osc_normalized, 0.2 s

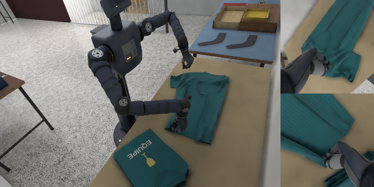R 513 -146 53, -70 -8 -71, 71 8 -70, 0, tips 16 37 126, 23 51 126, 4 51 125, -12 47 122, -28 49 109. L 341 328 130, -35 4 -94, -93 10 35, 0, tips 12 -47 121, 21 -44 123, 3 -47 125, -13 -47 122, -28 -49 109. Base. Camera 859 -742 942, -53 54 -66, 79 59 -15

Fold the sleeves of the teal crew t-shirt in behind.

[0.000, 0.000, 0.000, 0.000, 0.000, 0.000, 1.00, 0.000, 0.000, 0.000, 0.000, 0.000, 0.000, 0.000, 0.000, 0.000, 0.000, 0.000, 0.000, 0.000, 0.000, 0.000, 0.000, 0.000, 0.000, 0.000, 0.000, 0.000, 1.00, 0.000, 0.000, 0.000, 0.000, 0.000, 0.000, 0.000, 0.000, 0.000, 0.000, 0.000, 0.000, 0.000, 0.000, 0.000, 0.001, 0.000, -0.001]
